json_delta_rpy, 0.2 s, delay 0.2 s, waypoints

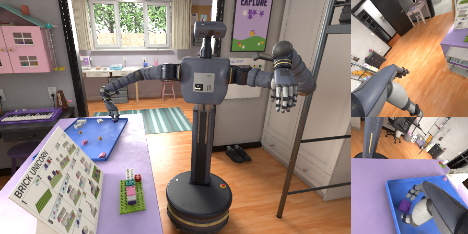R 15 -664 34, 0 0 -100, 58 81 0, 43, tips 15 18 125, 23 76 126, 6 75 125, -10 40 66, -21 39 60. L 526 309 372, 0 0 -100, -100 0 0, 96, tips 15 12 123, 21 -106 124, 4 -106 125, -13 -107 122, -28 -104 102. Base. Camera 1354 74 614, -91 -18 -36, -20 98 0

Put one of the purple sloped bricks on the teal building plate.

{"right": {"position": {"x": -0.7, "y": -0.8, "z": -11.1}, "rotation": {"roll": 0.0, "pitch": 0.0, "yaw": -0.5}, "grip": 0.14, "thumb": {"thumb_x": 0.2, "thumb_y": 10.0, "thumb_z": 0.0}, "index": {"index_x": 0.0, "index_y": -12.1, "index_z": 0.0}, "middle": {"middle_x": 0.0, "middle_y": -11.1, "middle_z": 0.0}, "ring": {"ring_x": -0.2, "ring_y": 0.0, "ring_z": 0.3}, "little": {"little_x": 0.3, "little_y": -0.2, "little_z": -0.9}}, "left": {"position": {"x": 0.4, "y": -0.9, "z": 0.0}}}
